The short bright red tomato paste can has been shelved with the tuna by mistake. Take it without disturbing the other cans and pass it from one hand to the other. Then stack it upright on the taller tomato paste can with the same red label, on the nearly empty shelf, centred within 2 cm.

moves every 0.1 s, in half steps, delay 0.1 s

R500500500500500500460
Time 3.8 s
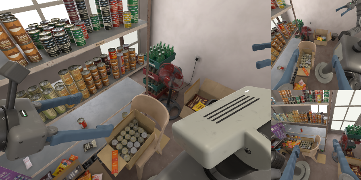C545 R624585378423550539541494591124e683619303 L467575300552561559572506431124e403610242

R491504504
R476510508
R448522519
R420532529
R394538539
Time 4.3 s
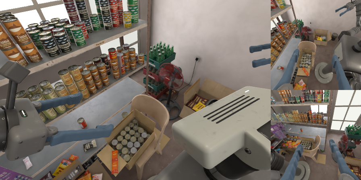C545 R620587380423550539542494591084e683621306 L468575300552561559572506431124e403610242

R377538545499500502500
R366536547501502503500
R362532549500502504500
R360528548
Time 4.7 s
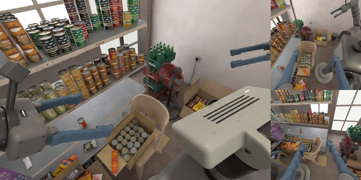C545 R601593387423550539542494591084e683621315 L468575300552561559572506431124e403610242

R359524550500502504500e490478598
R357520549501502506500e482474610
R357516549501502506500
R357510549501502506500
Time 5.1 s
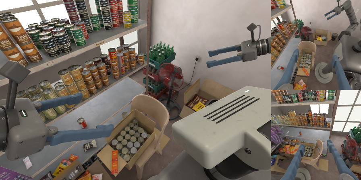C545 R576597395422549540543495590084e681617332 L468575300552561559572506431124e403610242

R356508550501502506500
R356506550500502507500
R353504551
R355502552500502507500
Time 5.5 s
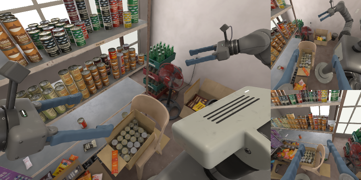C545 R557598402422548540544496590084e672614356 L468575300552561559572506431124e403610242

R355500552e348558700
R357496553498504506500
R356494550500504504500
R354494549500504504500
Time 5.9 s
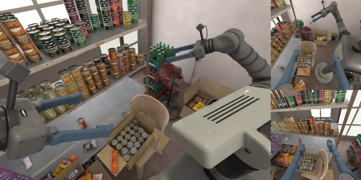C545 R532598411421546541545498589084e648622385 L468575300552561559572506431124e403610242

R354494549501504506500
R356494550
R358496552502504504500
R358496552501504503500
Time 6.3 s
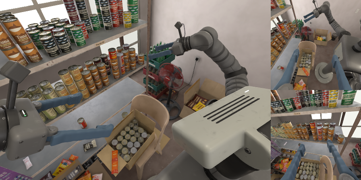C545 R512598418420544541546499589084e624623398 L468575300552562559572506431124e403610242

R360498553501504503500
R358498554
R360502555501502503500
R366506557
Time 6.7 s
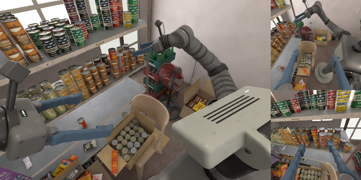C545 R490597426421544542547500588084e603622404 L468575300552562559572506431124e403610242

R377512554
R399514547
R424516537
R453512525
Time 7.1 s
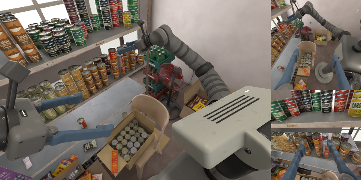C545 R470598434421543542547500588084e587622404 L467575300552561559572506431124e403610242

R476510515
hold
R498502503
hold
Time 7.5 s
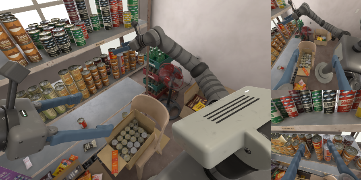C545 R466600436421543543548500588084e585622404 L467575300552561559572506431124e403610242

hold
R490506508
R476514515
R457526527
R442532534
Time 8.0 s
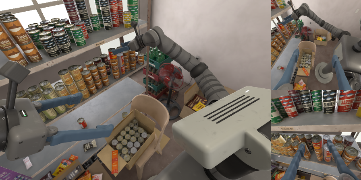C545 R464601437420543543547500588084e582623404 L468575300552561559572506431124e403610242

R440534535
R443532533
R455526526
R465520521
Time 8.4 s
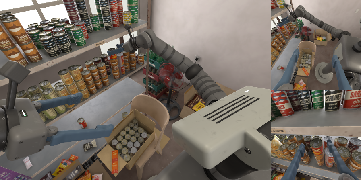C545 R455606443421543543547500588084e575625403 L467575300552561559572506431124e403610242

R478512512
hold
hold
hold
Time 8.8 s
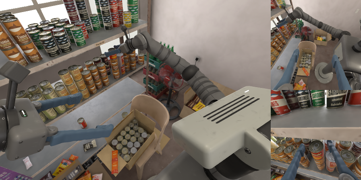C545 R452608445420543543548500588084e572625402 L467575300552561559572506431124e403610242

hold
R500500500502500501460 L500500500500500500460
R500500500500500500460 L500500500500500500460
R500500500500500500460 L500500500500500500460
hold
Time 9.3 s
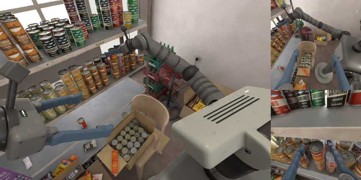C545 R452608445420543543548500588068e572625402 L467575300552561559572506431117e403610242

R500500500500500500460 L500500500500500500465
R500500500500500500460
R500500500500500500490
R500500500500500500490
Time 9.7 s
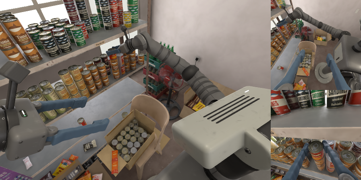C545 R451608445420543543548500588048e572625402 L467575300552561559572506431082e403610242

R500500500500500500490
hold
R501494498 L500504504
R504484498 L497512512
R514478490 L494528527500498500500
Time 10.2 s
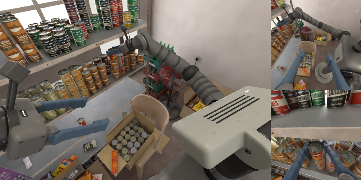C545 R452608445420543543548500588048e572625402 L467576301552561559572506431082e403611242

R532480476 L494546543499494497500
R551486461 L490562560499488494500
R566494449 L489574573496482491500
R568502442496498500500 L486582581495474490500
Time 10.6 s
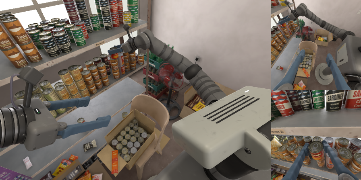C545 R459605439420542543548500588048e578624403 L466585310550560562576503436082e402618242

R561514434491496499500 L484586585494468487500
R544526431485492498500 L483586586494464484500
R527540427480488494500 L483588586494464484500e502562508
R510550425474486493500 L483588586494464484500e504560512
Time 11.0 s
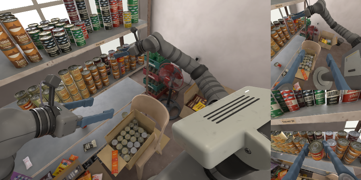C545 R466608429420545538545505589048e587627404 L463597322544559568586495449082e402627243

R496558424469484492500 L484588585494464484500e505558515
R483568423465482492500 L484586585494462484500
R475574420462480492500 L483586586494462484500
R471578420460478491500 L483586586494462484500
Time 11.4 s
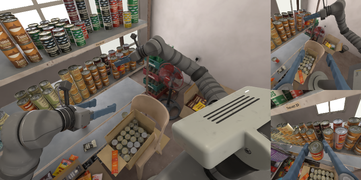C545 R465618417419554522538519591048e586631404 L461611336535558573593486467082e403636245

R470580417459478490500 L483588586494462484500
R467580417459478490500 L484588585494464484500
R467580417459478490500 L484588585494464484500
R468580416459478490500 L484588585495466485500
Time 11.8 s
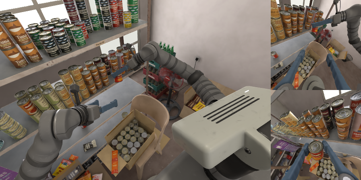C545 R459632403421561497527539588048e581637403 L458627351524559577596475489082e405643250

R470580417459478490500e459558483 L484588585494468487500
R470580417462480492500 L484582580496474488500
R470578421468482494500 L485574571498480492500
R473568431477488495500 L489560557e519540529
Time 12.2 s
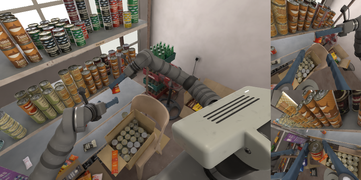C545 R455643392425562479521554582048e575646400 L455638362518559579595469501082e408650255

R479552444 L492546542498492499500
R487534465 L494528527500496500500
R494518480 L498516515
hold
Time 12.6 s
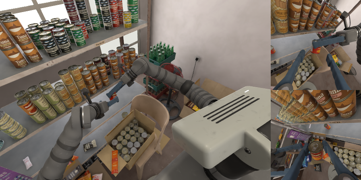C545 R452650384426562473520558579048e573651398 L454644368516559579595468504082e409654258

R499502497
hold
hold
L502508511
L505518525
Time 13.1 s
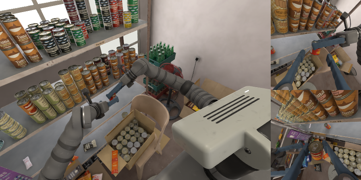C545 R452650384426562473519558579048e573651398 L455645369516559579595469505082e410655258

L510534547
L513544561
L516550565
L513546561
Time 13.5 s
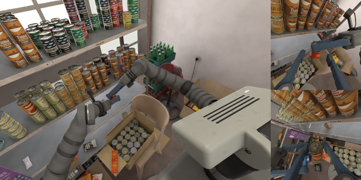C545 R452650384426562473520558579048e573651398 L456650376516559579595468504082e412658264

L511540550
L507530538
L504518524
hold
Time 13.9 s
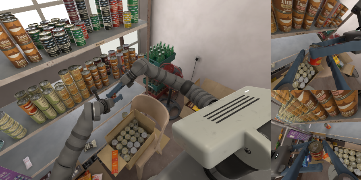C545 R452650384426562473520558579048e573651398 L457655383516559579595469505082e415661268

hold
L502500501
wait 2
L500500500500500500460
L500500500500500500460
L500500500500500500460
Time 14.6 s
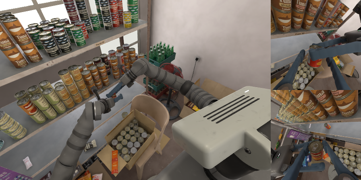C545 R452650384426562473519558579048e573651398 L458656384516559579595469505082e415661269

L500500500500500500460
L500500500500500500460
L503498499500500500490
L503500499500500500490
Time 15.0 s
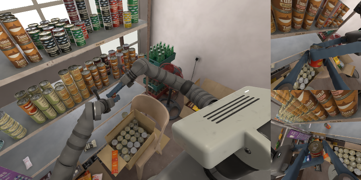C545 R452650384426562473520558579048e573651398 L457656384515559579595469505046e415661269

L503498499500500500490
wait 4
R497500501500500500526
hold
hold
L503500499
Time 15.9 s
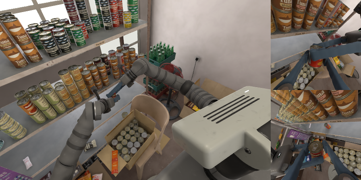C545 R452650384427562473519558579048e573651398 L457656384515559579595468505045e415661269

R498502499
hold
R506496502 L494504498
R517486506 L483514494
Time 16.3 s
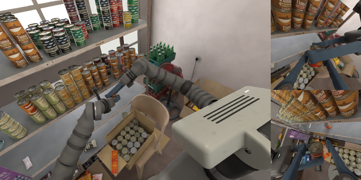C545 R452650384426562473519558579074e573651398 L458656384516559579595469505045e415661269

R536470514 L464532486
R558450521 L443552478
R574438526 L426572471505498503500
R582432528 L412582470512494508500
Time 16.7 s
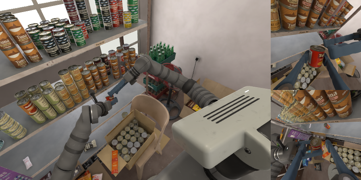C545 R461643388426562473520558579074e578648400 L449664381515558580595469505045e415665261

R573440527 L405590470519490512500
R558452521 L400592471527486517500
R537468512 L396592474531484522500
L394592477534482524500
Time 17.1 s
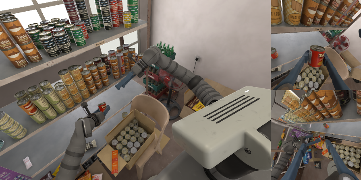C545 R469636391426562473519558579074e586643402 L435677377507549587597475507045e418674243

R508494503 L392590483534480524500
L391588489536480525500
R502500501 L390584498536480525500
L386582503536480525500e572572480
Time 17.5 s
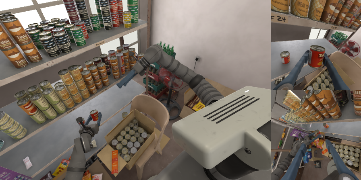C545 R470635391426562473519558579074e586643402 L418690375492532594598486513045e426684231

L385578512537480524500e574572507
L383574523535480523500e563560531
L383568534534480522500
L380560547530482519500
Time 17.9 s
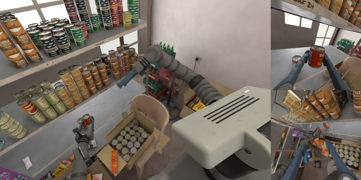C545 R471635391426562473520558579074e586643402 L400702378480512597598495520045e435693233

L385548557524486515500
L395534564515490510500
L413520558
L435508549501496503500
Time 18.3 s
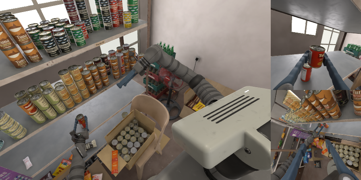C545 R470635391426562473520558579074e586643402 L383710388474499597597499526045e428687248

L457504534
hold
hold
L496500502
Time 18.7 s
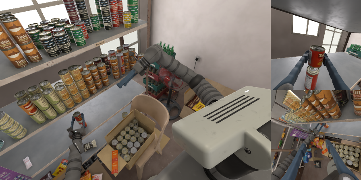C545 R470635391426562473520558579074e586643402 L379710391473500596596500527045e426683254

hold
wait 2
L500508504
L497516508
L498526511
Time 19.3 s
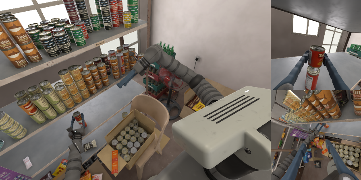C545 R470635391426562473519558579074e586643402 L379711391473500596596500527045e426683255

L496532510
L498536506
L498534503
L499530502
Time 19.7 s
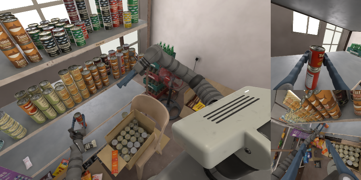C545 R470635391426562473520558579074e586643402 L378716392473500596596500527045e427683259

L500524500
L500516500
hold
hold
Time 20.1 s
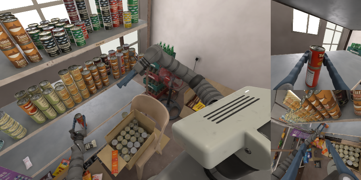C545 R471635391426562473519558579074e586643402 L378718393473500596596500527045e427683261

hold
L501508498500500500539
hold
hold
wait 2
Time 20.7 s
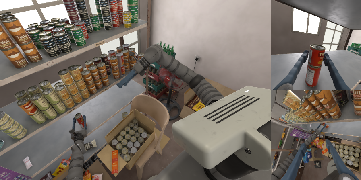C545 R470635391426562473519558579074e586643402 L378719392473500596596500527082e428683261

hold
L501500498
L504498483
L509498463
L517496428
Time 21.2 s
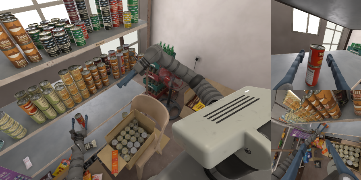C545 R471635391426562473519558579074e586643402 L379719391473500596596500527084e428684259

L527492399
L532486383
L533480381e510512362
L528480404e513506387
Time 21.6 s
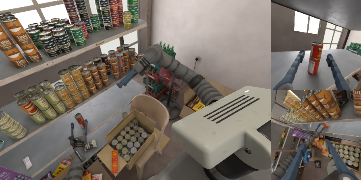C545 R470635391426562473519558579074e586643402 L383718374473500596596500527084e428687239

L522484429
L513490458
hold
hold
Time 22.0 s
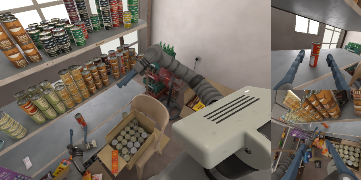C545 R471635391426562473519558579074e586643402 L386716365473500596596500527084e429687228

hold
hold
hold
hold
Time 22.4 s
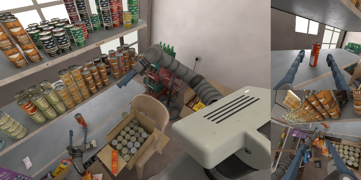C545 R471635391426562473519558579074e586643402 L386716365473500596596500527084e429687228

hold
hold
hold
hold
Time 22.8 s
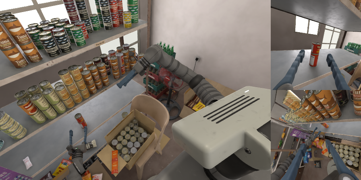C545 R471635391426562473519558579074e586643402 L386716365473500596596500527084e429687228

hold
hold
hold
hold
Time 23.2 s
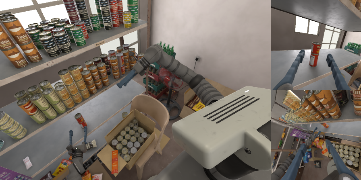C545 R471635391426562473519558579074e586643402 L386716365473500596596500527084e429687228

done
